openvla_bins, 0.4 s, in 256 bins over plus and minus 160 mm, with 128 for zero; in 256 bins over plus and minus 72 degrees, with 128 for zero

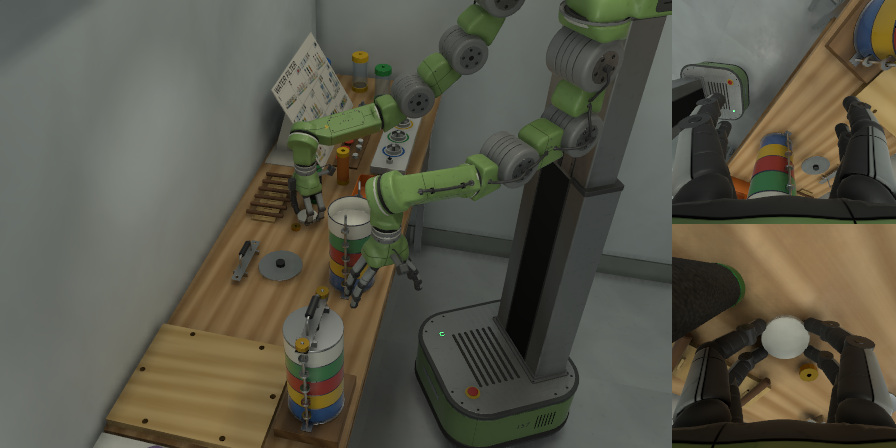R -81 -30 1948, 1 77 63, 50 54 -67, 41, tips 19 -27 146, 18 30 147, -18 32 146, -18 -28 146. L 101 138 1462, 1 77 63, -94 22 -26, 126, tips 18 74 147, 18 -74 147, -18 -74 146, -18 74 147. Base. Camera 1224, -1 -77 -63

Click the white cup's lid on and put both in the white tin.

135 117 111 128 123 124 52 128 128 128 128 129 128 128 128 128 128 128 128 128 128 128 128 128 128 255 128 128 128 128 128 128 128 128 128 128 128 128 128 128 128
